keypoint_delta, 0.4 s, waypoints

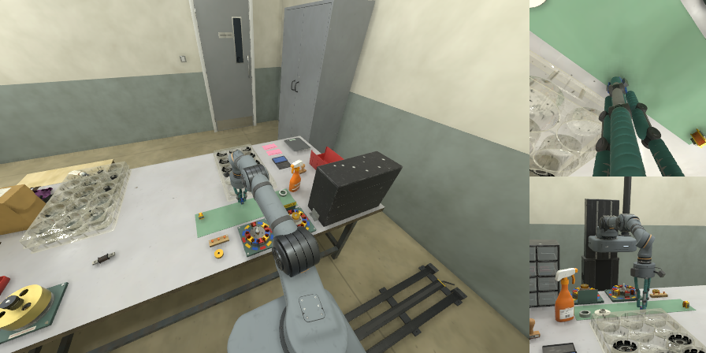R -138 780 728, -2 100 6, 27 6 -96, 23. Base. Camera 821, 0 64 77, 100 0 0

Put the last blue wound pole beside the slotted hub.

R501499500507502478494499522
